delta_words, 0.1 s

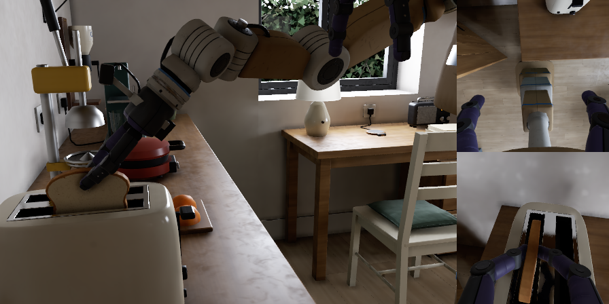R -194 179 554, -67 71 -22, -31 0 95, 3, tips 0 -10 145, 0 9 145. L 155 9 500, 0 100 0, -20 0 98, 126, tips 0 75 146, 0 -74 147. Camera 412, 0 25 97, 100 2 0

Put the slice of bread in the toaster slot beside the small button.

R down 12 tipaway 0 close 2t500501500i500498499 L right 0 tipaway 0
